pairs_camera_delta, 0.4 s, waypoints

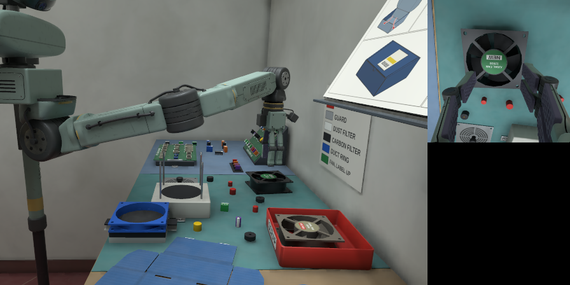R 179 44 1063, -4 98 20, 24 21 -95, 67. Base. Camera 366, 3 -98 -21

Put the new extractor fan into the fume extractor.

position x=+0 y=-3 z=+7 rotation rx=+0.4 ry=-2.5 rz=-0.7 | base forward=+0 left=+0 turn_left=+0.0
